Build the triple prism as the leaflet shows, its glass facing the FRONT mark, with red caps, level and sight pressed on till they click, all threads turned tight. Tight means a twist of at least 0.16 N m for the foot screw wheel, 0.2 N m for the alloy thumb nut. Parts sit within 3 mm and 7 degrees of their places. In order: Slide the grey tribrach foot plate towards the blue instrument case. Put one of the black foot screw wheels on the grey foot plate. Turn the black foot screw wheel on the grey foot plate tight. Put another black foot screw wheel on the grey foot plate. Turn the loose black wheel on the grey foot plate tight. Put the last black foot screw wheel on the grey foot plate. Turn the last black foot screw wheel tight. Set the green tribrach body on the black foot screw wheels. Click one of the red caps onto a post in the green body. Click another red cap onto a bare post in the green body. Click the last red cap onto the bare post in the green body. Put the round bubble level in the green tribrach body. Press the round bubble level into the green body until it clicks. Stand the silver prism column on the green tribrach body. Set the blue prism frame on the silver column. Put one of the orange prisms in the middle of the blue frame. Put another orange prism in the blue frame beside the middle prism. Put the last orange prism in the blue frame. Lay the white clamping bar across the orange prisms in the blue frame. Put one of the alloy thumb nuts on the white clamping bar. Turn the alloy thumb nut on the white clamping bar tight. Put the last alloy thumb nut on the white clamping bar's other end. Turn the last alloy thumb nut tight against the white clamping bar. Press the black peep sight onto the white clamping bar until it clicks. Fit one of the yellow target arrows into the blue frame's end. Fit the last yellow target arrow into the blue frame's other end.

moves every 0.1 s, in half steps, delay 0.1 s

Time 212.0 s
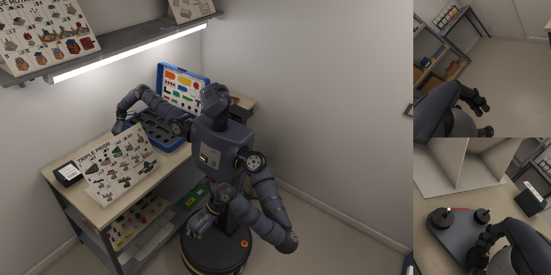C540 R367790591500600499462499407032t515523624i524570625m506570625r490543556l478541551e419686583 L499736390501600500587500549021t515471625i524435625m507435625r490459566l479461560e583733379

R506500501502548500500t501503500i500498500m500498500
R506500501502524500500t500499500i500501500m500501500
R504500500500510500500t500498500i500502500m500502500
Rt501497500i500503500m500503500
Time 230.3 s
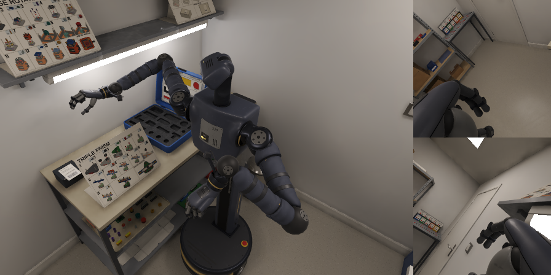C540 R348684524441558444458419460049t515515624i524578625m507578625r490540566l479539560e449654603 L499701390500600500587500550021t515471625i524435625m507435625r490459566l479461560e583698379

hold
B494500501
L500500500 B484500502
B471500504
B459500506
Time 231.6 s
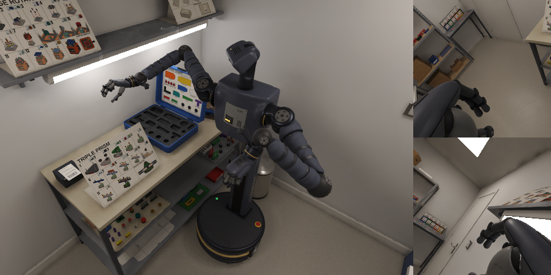C540 R381683558444558441460419458049t515515624i524578625m507578625r490540566l479539560e479654643 L539701430500600500584500554021t515471625i524435625m507435625r490459566l479461560e625698426

B465500504
B477500501
hold
B498500496
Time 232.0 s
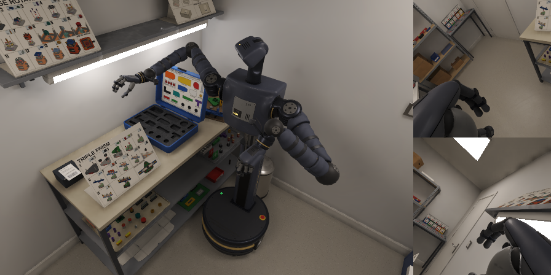C540 R389683566444558440460418458049t515515624i524578625m507578625r490540566l479539560e484654650 L549701441500600500584500555021t515471625i524435625m507435625r490459566l479461560e633698435

B501500488
B500500480
R503498506 B500500472
L501496506 B500500463
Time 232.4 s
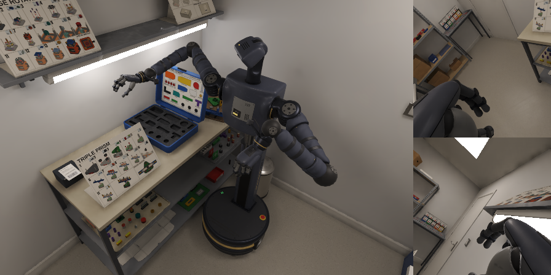C540 R389684572442558443458419459049t515515624i524578625m507578625r490540566l479539560e489654655 L543702441501600500586499551021t515471625i524435625m507435625r490459566l479461560e626698432

B500500455
B500500449
B500500443
R500500500 B500500436
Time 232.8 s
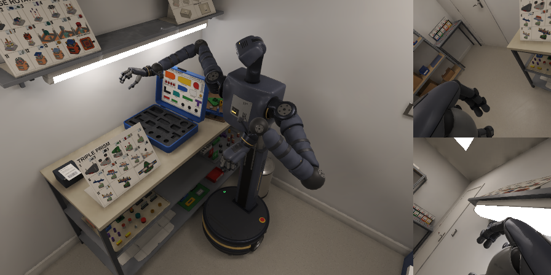C540 R392684595436558450454419464049t515515624i524578625m507578625r490540566l479539560e500654663 L530701446500600500591500541021t515471625i524435625m507435625r490459566l479461560e612698427

L500500502 B500500431
R503498506 B500500426
B500500423
B500500419
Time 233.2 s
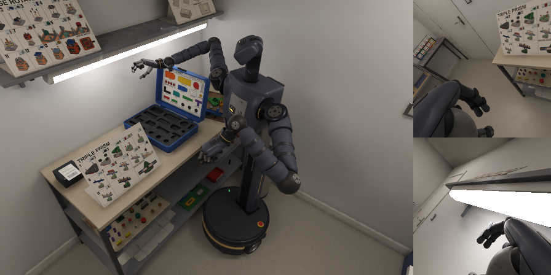C540 R406684635426558466447419476049t515515624i524578625m507578625r490540566l479539560e530654678 L505701459500600500598500519021t515471625i524435625m507435625r490459566l479461560e577699422

B500500418
B500500416
B500500416
R501500502 L501498502 B500500416
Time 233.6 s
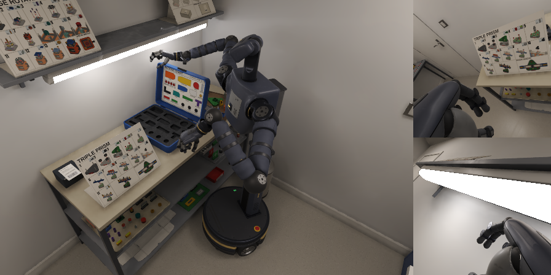C540 R426684669421558483443419488049t515515624i524578625m507578625r490540566l479539560e553654684 L485702475501600500600499498021t515471625i524435625m507435625r490459566l479461560e552699423

B500500417
B500500420
B500500423
B500500427
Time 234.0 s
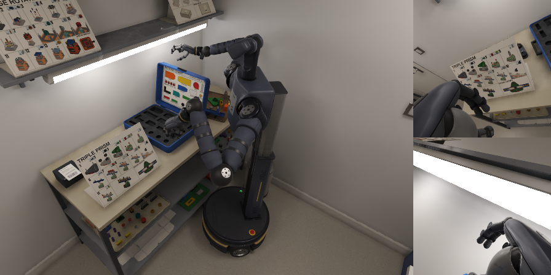C540 R458684702419558502442419502049t515515624i524578625m507578625r490540566l479539560e584654685 L468701500501600500596499473021t515471625i524435625m507435625r490459566l479461560e519698433

L501500499 B500500432
L501500499 B500500438
B500500443
B500500450
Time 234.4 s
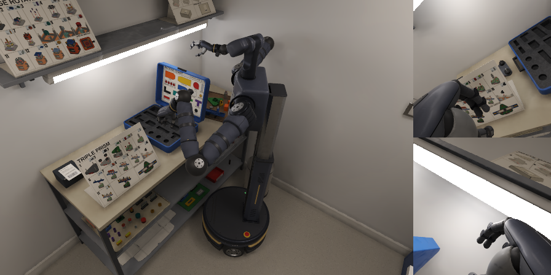C540 R493684724421558521444419515049t515515624i524578625m507578625r490540566l479539560e615654679 L457701525500600500588499452021t515471625i524435625m507435625r490459566l479461560e490698450

R498498496 L500500497 B500500458
B500500466
B500500473
R498500499 B500500481
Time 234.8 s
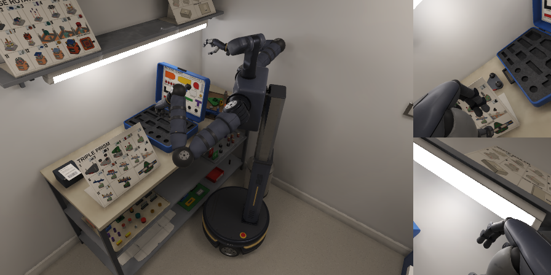C540 R513683732424558530446419522049t515515624i524578625m507578625r490540566l479539560e628654673 L454701539500600500581500442021t515471625i524435625m507435625r490459566l479461560e479698459

L501500498 B500500490
R496500500
L499500497
hold
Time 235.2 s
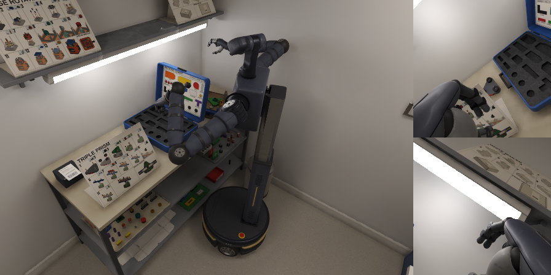C540 R518683734425558532447419523049t515515624i524578625m507578625r490540566l479539560e630654673 L454701542500600500580500440021t515471625i524435625m507435625r490459566l479461560e477698461

hold
hold
hold
R493516505493502492500
R483536511485506485500
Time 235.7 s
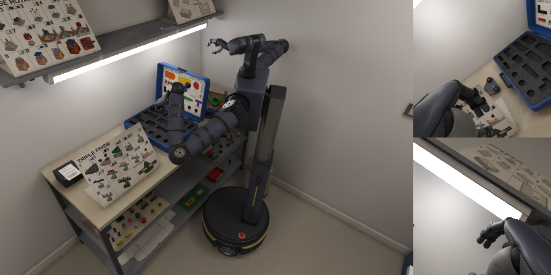C540 R517684734426559532446419524049t515515624i524578625m507578625r490540566l479539560e629654673 L454701541500600500580500440021t515471625i524435625m507435625r490459566l479461560e477698460

R478552516480510478500
R477562517477510472500
R484562514477510472500
R490558510478508473500e477510522
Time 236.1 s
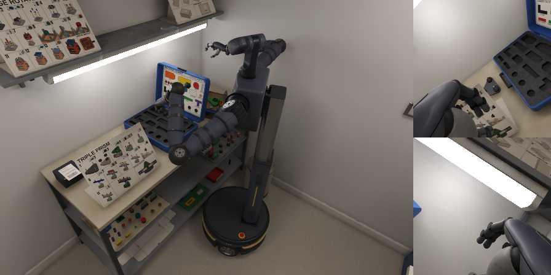C540 R513696737439575526435435539049t515515624i524578625m507578625r490540566l479539560e624656679 L454701541500600500580500440021t515471625i524435625m507435625r490459566l479461560e478698460

R494548506481508476500e479504518
R500546504481510476500e480504516
R503542506482512479500
R504542502481512481500
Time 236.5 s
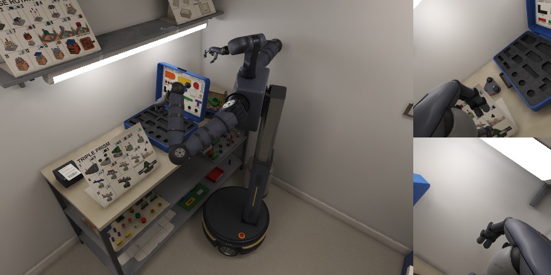C540 R513706738454587518429451551049t515515624i524578625m507578625r490540566l479539560e621657681 L454701541500600500580500440021t515471625i524435625m507435625r490459566l479461560e477698460

R506546501477514479500
R510550498475518480500
R513552498475522480500
R515550497476524481500
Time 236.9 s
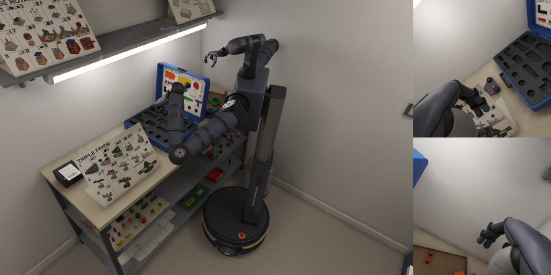C540 R515718738470595505430475567049t515515624i524578625m507578625r490540566l479539560e616658685 L454701541500600500580500440021t515471625i524435625m507435625r490459566l479461560e477698460

R514544499480526482500
R513540498482526486500
R514538496484524487500
R512538495486524488500
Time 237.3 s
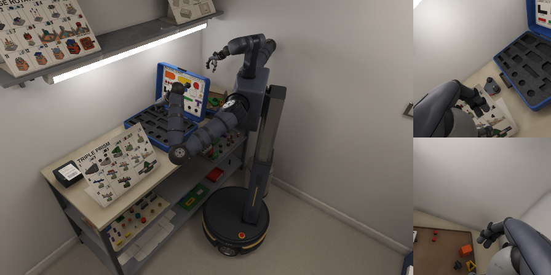C540 R519728737482598495442494581049t515515624i524578625m507578625r490540566l479539560e612660688 L454701541500600500580500440021t515471625i524435625m507435625r490459566l479461560e477698460

R513540493489526487500
R513542493489526487500
R512544490490528488500
R512546490491530486500
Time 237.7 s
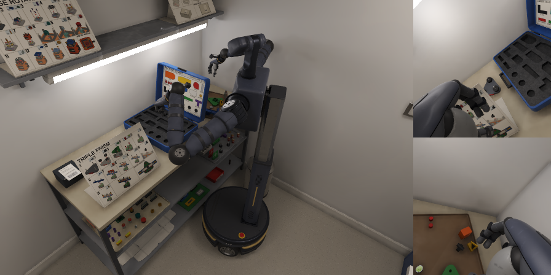C540 R522737735489599488459506591049t515515624i524578625m507578625r490540566l479539560e608662690 L454701541500600500580500440021t515471625i524435625m507435625r490459566l479461560e477698460

R512548490493532487500
R512548490495532488500
R511550488496534486500
R511552488498534487500
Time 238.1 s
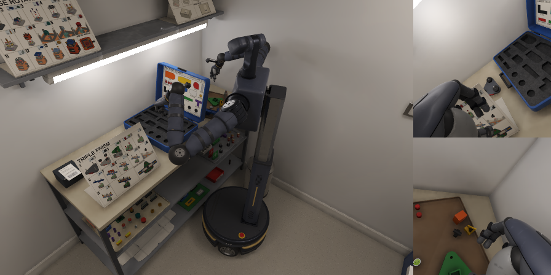C540 R524747733495599486482513598049t515515624i524578625m507578625r490540566l479539560e603667693 L454701541500600500580500440021t515471625i524435625m507435625r490459566l479461560e477698460

R510556490501536489500
R511560488501540489500
R509562487503544490500
R508564489506546492500
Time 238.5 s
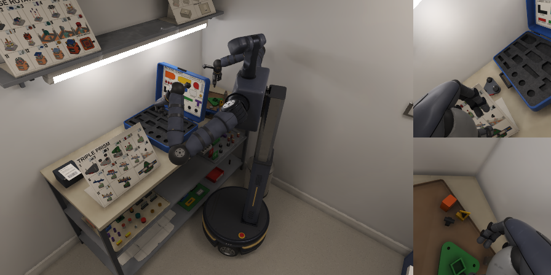C540 R527759731499599486512514598049t515515624i524578625m507578625r490540566l479539560e595674696 L454701541500600500580500440021t515471625i524435625m507435625r490459566l479461560e477698460

R508570489511548492500
R507570490514548494500
R505558491515542497500
R503544495514532499500
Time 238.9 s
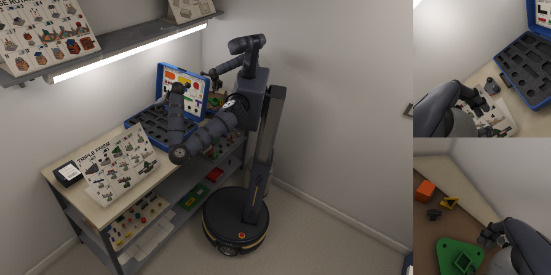C540 R528772729500600494542506591049t515515624i524578625m507578625r490540566l479539560e587683698 L454701541500600500580500440021t515471625i524435625m507435625r490459566l479461560e477698460

R501524498509518500500
R501508498
hold
hold
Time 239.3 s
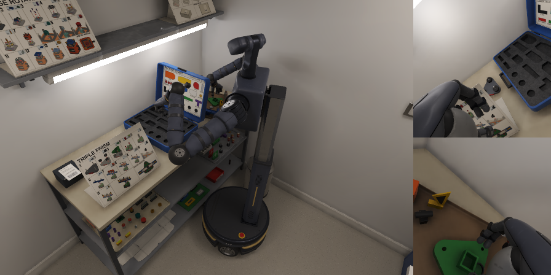C540 R529778728500600500556500583049t515515624i524578625m507578625r490540566l479539560e583688698 L454701541500600500580500440021t515471625i524435625m507435625r490459566l479461560e477698460

R502518501498500499500
R501538503t500503500i500498500m500498500
R500548500t500506500i500497500m500497500l500500499
R500544500t500503500i500497500e480518499
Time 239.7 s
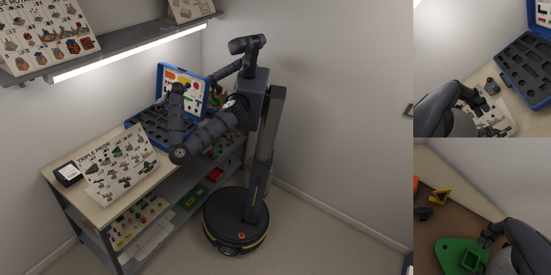C540 R529782729500600500556500583048t515515624i524578625m507578625r490540566l479539560e582690698 L454701541500600500580500440021t515471625i524435625m507435625r490459566l479461560e477698460

R500528500t500510500i500490500m500490500
Rt500506499i500496499m500497499
Rt502521495i499490498m499490497r500500498l500501498
Rt500503500i500499500m499500500r499500500l500500501
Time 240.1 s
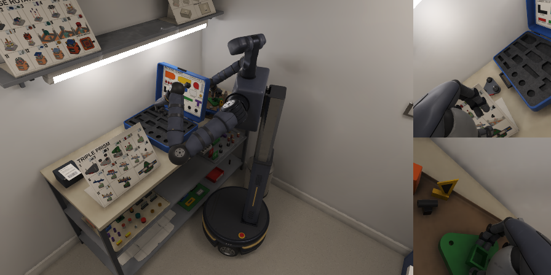C540 R529789729500600500556500583032t515524624i524570625m507571625r490540566l479539559e579693697 L454701541500600500580500440021t515471625i524435625m507435625r490459566l479461560e477698460

Rt500509498i499494499m500494499r500500499l501500500
Rt502524493i498486497m500487496r500500498l500500498
Rt504538483i497479493m500480492r500500497l501500497
R501498498m499481492r500500497
R500482500501498498500t504539483i498478493m499480492r500500497l501501498
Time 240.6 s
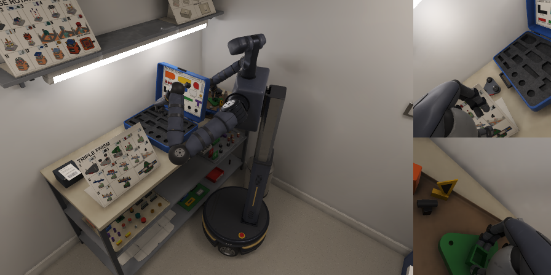C540 R529788729500600500555500583027t515527624i523569625m507569625r490540563l479539556e579693697 L454701541500600500580500440021t515471625i524435625m507435625r490459566l479461560e477699460

R497462501499496497500t504537483i498479493r500500497l501501498
R486428501500492500500t504535485i499480494m499481493l500500498
R476400498500486500500t503532487i498483495m499483494r500500497l500500498
R471384496500480500500t502528490i499485496m499485495l500500498
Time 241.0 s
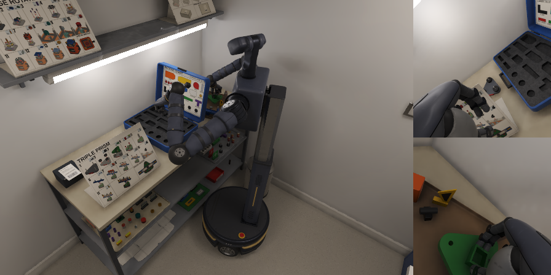C540 R526775729501600500550500586027t515527624i524568625m506569625r490540560l479540554e583687698 L454701542500600499580499440021t515471625i524435625m507435625r490459566l479461560e477698460

R472382492499478502500t502524492i498487497m499487495r500501497l500501498
R479394489498478504500t502521493i499488497m499488495
R486406488497480501500t501519494i499489497m499489496l500501499
R492412485498478499500t501517495i499490497m500490496r500501499l500501499
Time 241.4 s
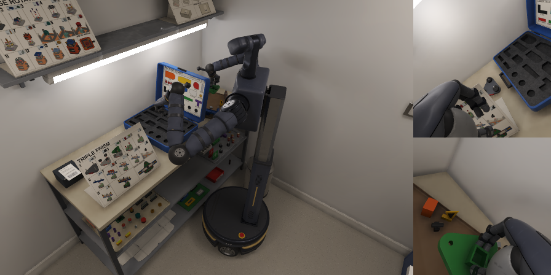C540 R522753727500600499536501593027t515526624i524568625m506569625r490541557l479541552e589679698 L454701541500600500580499440021t515471625i524435625m507435625r490459566l479461560e477698460

R494408481497476501500
R497406476499476502500t501521494i499489497m500489496r499501499
R497406476500476500500t502525492i499488497m499488496r499502499
R497410476499476502500t502527491i498487496m499487495
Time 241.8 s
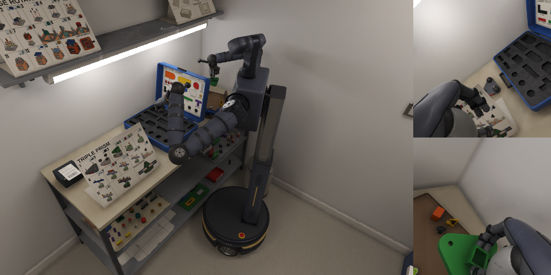C540 R521736723500600498521502598028t515525624i524568625m507568625r490542556l478541551e595674696 L454701542500600500580499440021t515471625i524435625m507435625r490459566l479461560e477698460

R497410476501478503500
R498400474503476506500
R498386470505472507500
R501376464508470511500e535488485
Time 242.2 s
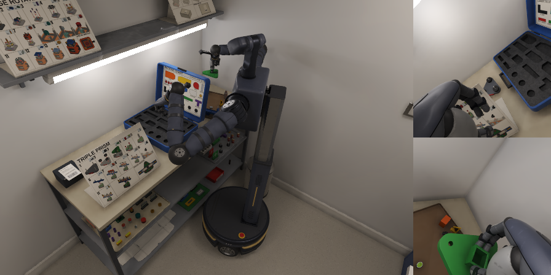C540 R520713717497600500500500600027t515526624i523568625m506568625r490543556l478542551e603668693 L454701542500600499580499440021t515471625i524435625m507435625r490459566l479461560e477698460

R505374462510470515500e534496484
R512378461513472514500e536494483
R516388461515476515500e532494483
R515414467514482512500
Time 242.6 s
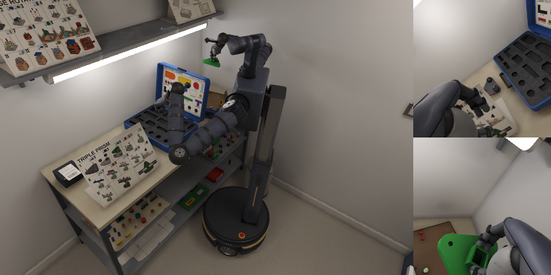C540 R522687709486599508480489597027t515526624i523568625m506568625r490543556l478542551e611667690 L454701541500600500580499440021t515471625i524435625m507435625r490459566l479461560e478698460

R513442480511488508500
R507470490
R502490496502498501500t503526492i499488497
hold
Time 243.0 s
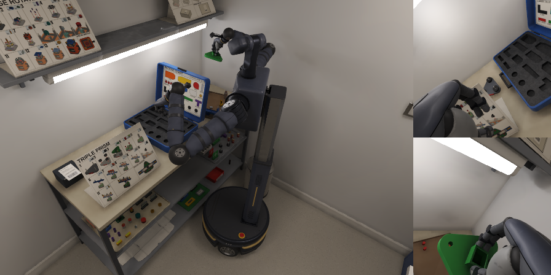C540 R523679706482597512475483595027t514526624i523568625m506568625r490543556l478542551e613666688 L454701541500600500580500440021t515471625i524435625m507435625r490459566l479461560e478698460

hold
Rt503524492m499488495
Rt503523493i499489497 B500500504
R501496498 B500500511
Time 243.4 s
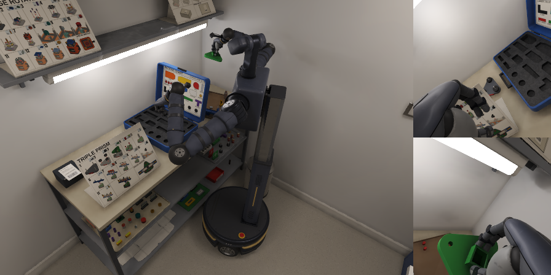C540 R523680706482598512475483595027t515526624i524568625m506568625r490543556l478542551e613666688 L454701541500600500580500440021t515471625i524435625m507435625r490459566l479461560e478698460

Rm500489496 B500500519
Rt502523493 B500500527
R498496496 L500500496 B500500535
L500500496 B500500543
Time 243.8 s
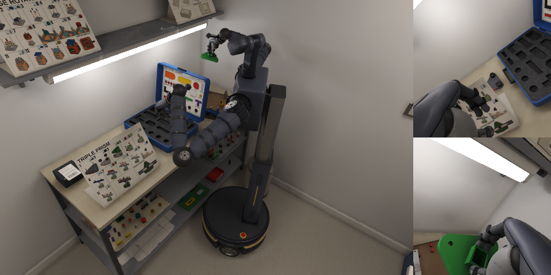C540 R512680702481598511468483593027t515526624i524568625m506568625r490543556l478542551e603666691 L455701532500600499584499446021t515471625i524435625m507435625r490459566l479461560e485698453

B500500549
R499496497 B500500555
B500500561
B500500567
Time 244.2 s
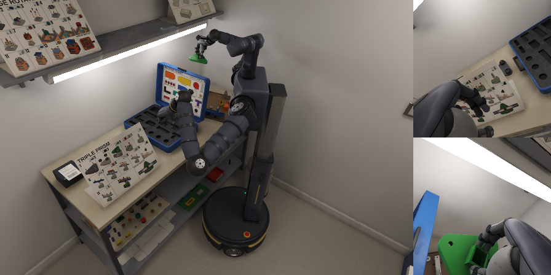C540 R489680690479598508453483587027t515526624i524568625m506568625r490543556l478542551e580667694 L461701514500600500592499461021t515471625i524435625m507435625r490459566l479461560e504698440

R500496497500498500500 L501500496 B500500571
B500500575
B500500578
B500500581
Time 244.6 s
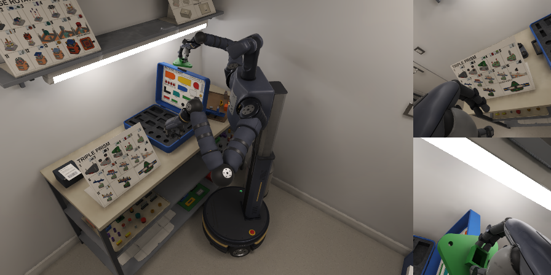C540 R462680668478598502434483574027t515526624i524568625m506568625r490543556l478542551e550667693 L474701490500600500598499482021t515471625i524435625m507435625r490459566l479461560e532698428

B500500583
B500500585
B500500585
B500500585
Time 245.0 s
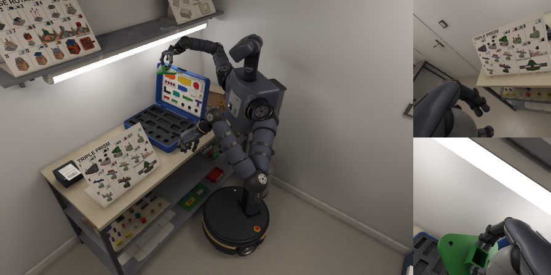C540 R438680637478598497418484555027t515526624i524568625m506568625r490543556l478542551e517667683 L494701467501600500600499507021t515471625i524435625m507435625r490459566l479461560e565698422

B500500584
B500500582
B500500579
B500500575
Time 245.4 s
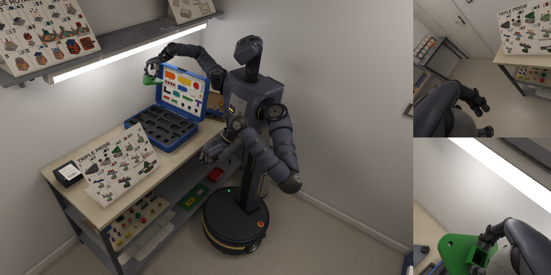C540 R424680606479598492408483536027t515526624i524568625m506568625r490543556l478542551e495667670 L515701452500600500596500528021t515471625i524435625m507435625r490459566l479461560e591698422

B500500571
B500500566
B500500561
R502498502 B500500555
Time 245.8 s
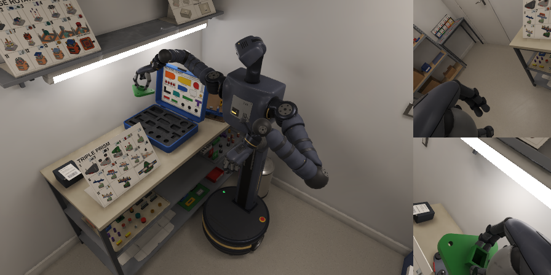C540 R417680574481598488403483516027t515526624i524568625m506568625r490543556l478542551e473667651 L538701443500600500588500547021t515471625i524435625m507435625r490459566l479461560e619698429

B500500549
L500500502 B500500542
R502496502 B500500535
B500500527
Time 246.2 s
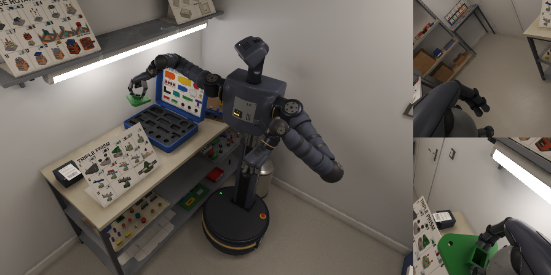C540 R416680551483598486401483502027t515526624i524568625m506568625r490543556l478542551e459666632 L556701439500600500580500560021t515471625i524435625m507435625r490459566l479461560e641698439

B500500520
R501498502 B500500512
R501498504 L500498502 B502500503
B512500492
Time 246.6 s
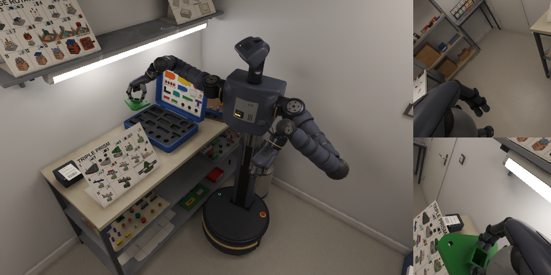C540 R417680545484598485401483498027t515526624i524568625m506568625r490543556l478542551e456666628 L561701438500600500577500563021t515471625i524435625m507435625r490459566l479461560e645698442

L498500500 B527500481
R496500493500502500500 B541499472
R491502486 B550498466
B554498466
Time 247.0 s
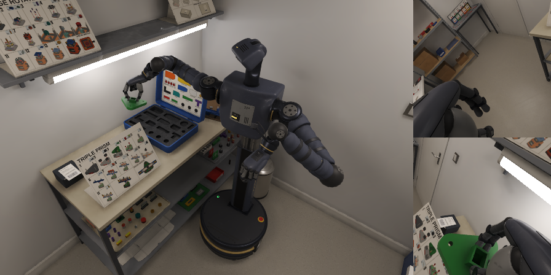C540 R410679544482597485402483505027t515526624i524568625m506568625r490543556l478542551e454666625 L547701429500600500581500558021t515471625i524435625m507435625r490459566l479461560e634698430

B549499470
B538499477
B523500485
hold
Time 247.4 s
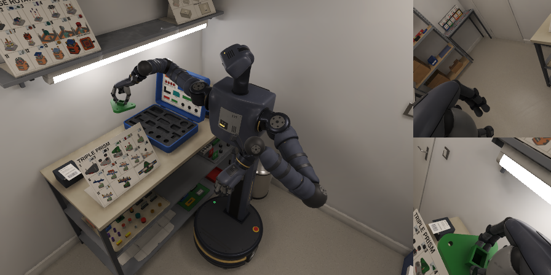C540 R397680540482598488402484513027t515526624i524568625m506568625r490543556l478542551e449666618 L523702414501600501586499551021t515471625i524435625m507435625r490459566l479461560e609698406

hold
hold
hold
hold
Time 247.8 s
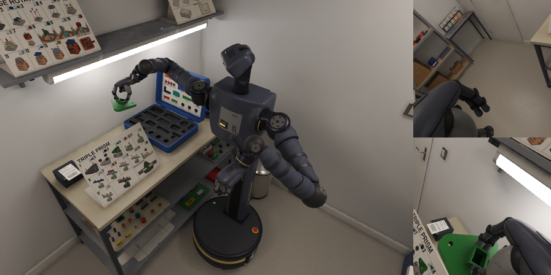C540 R399679542481597487402483513027t515526624i524568625m506568625r490543556l478542551e449666618 L525701415500600500586500551021t515471625i524435625m507435625r490459566l479461560e609698406

hold
hold
hold
R491512505500502500500
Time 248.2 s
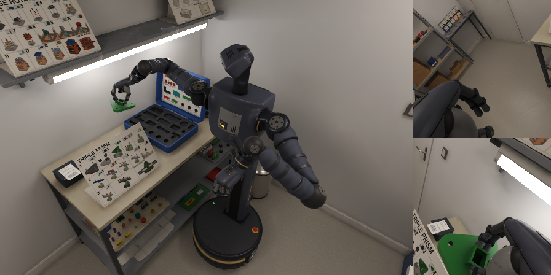C540 R398680541482597487402483513027t515526624i524568625m506568625r490543556l478542551e449666618 L524701415501600500586499551021t515471625i524435625m507435625r490459566l479461560e609698406

R473534505502504500500t501522493
R453562509502504502500
R438586518504504502500
R435598527504502504500
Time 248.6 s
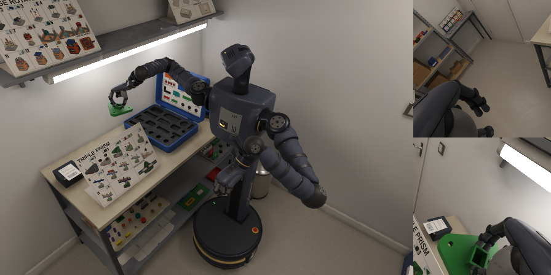C540 R389693543481598490403483515027t515526624i524568625m506568625r490543556l478542551e451665619 L524701414500600500586500551021t515471625i524435625m507435625r490459566l479461560e609698406

R440600532504496504500
R452590531504492504500
R463580530503490506500
R471570527503488506500
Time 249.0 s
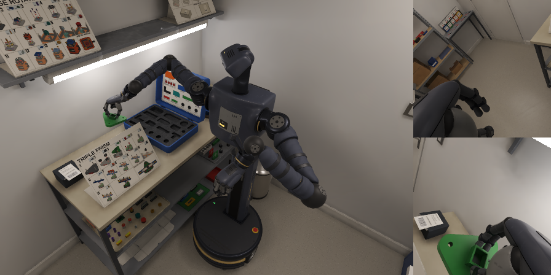C540 R378711549479597492403480511027t515526624i524568625m506568625r490543556l478542551e453663620 L524701415500600500586500551021t515471625i524435625m507435625r490459566l479461560e609698406

R477564526502486504500
R479568530504480504500e509502507
R482574534504476504500t502523493
R490578539504468502500
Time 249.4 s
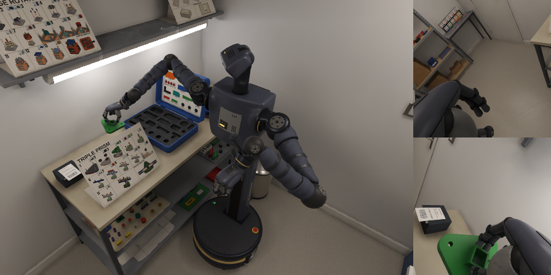C540 R372729556477597491403477496027t515526624i524568625m506568625r490543556l478542551e455662622 L525701415500600500586500551021t515471625i524435625m507435625r490459566l479461560e609698406

R497580544504462502500
R505578547504454502500
R513572548506448503500
R518562544506446505500
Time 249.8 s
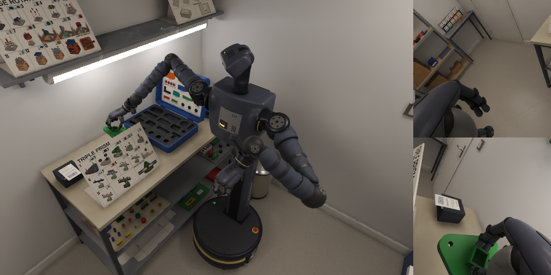C540 R372744564479597488408477468027t515526624i524568625m506568625r490543556l478542551e457661622 L524701415501600500586499551021t515471625i524435625m507435625r490459566l479461560e609698406

R520550540505444507500
R524542541507436507500
R524538541511428509500
R518532536513424511500
